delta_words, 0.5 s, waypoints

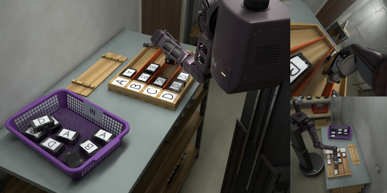R 126 819 1402, 24 96 17, 32 -24 92, 78, tips 13 -7 104, 18 84 106, 4 84 106, -11 83 102, -23 80 90. Base. Camera 924, 0 61 79, 100 -1 0

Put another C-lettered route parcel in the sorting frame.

R right 16 down 15 away 16 cw 8 tipright 1 close 14t500518502i499490502m499496500r500497500l500500500 B499500500
